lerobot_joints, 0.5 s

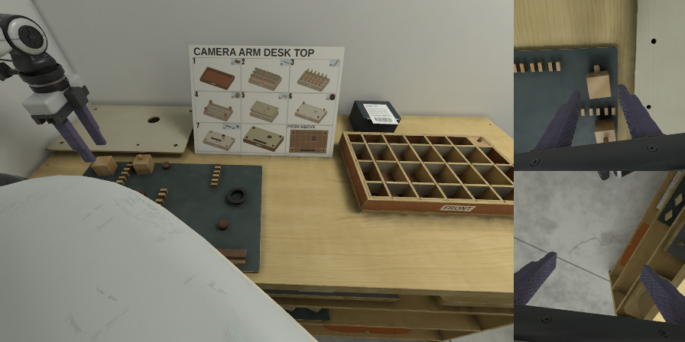R joints 123 83 -105 123 -76 103 -106, 335 -367 161, 0 0 -100, 53 85 0, 128. L joints 66 121 -75 95 101 -83 -69, 187 660 90, 0 0 -100, 70 71 0, 56. Torso joints 356. Base. Head 41 46. Camera 130 53 466, 52 46 -72, 66 -75 0
{"right_j1.pos": 123.3, "right_j2.pos": 82.6, "right_j3.pos": -105.0, "right_j4.pos": 123.0, "right_j5.pos": -76.5, "right_j6.pos": 102.6, "right_j7.pos": -106.4, "right_grip.pos": 100, "left_j1.pos": 66.0, "left_j2.pos": 120.5, "left_j3.pos": -75.3, "left_j4.pos": 95.1, "left_j5.pos": 101.4, "left_j6.pos": -82.8, "left_j7.pos": -69.0, "left_grip.pos": 43, "t1.pos": 356.3, "forward.pos": 0.0, "left.pos": 0.0, "turn_left.pos": 0.0, "pan.pos": 41.3, "tilt.pos": 46.0}

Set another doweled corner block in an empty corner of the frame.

{"right_j1.pos": 123.3, "right_j2.pos": 82.5, "right_j3.pos": -105.0, "right_j4.pos": 123.0, "right_j5.pos": -76.5, "right_j6.pos": 102.6, "right_j7.pos": -106.3, "right_grip.pos": 100, "left_j1.pos": 66.0, "left_j2.pos": 120.3, "left_j3.pos": -78.1, "left_j4.pos": 95.7, "left_j5.pos": 100.7, "left_j6.pos": -79.7, "left_j7.pos": -68.7, "left_grip.pos": 43, "t1.pos": 356.2, "forward.pos": 0.0, "left.pos": 0.0, "turn_left.pos": 0.0, "pan.pos": 41.3, "tilt.pos": 46.0}
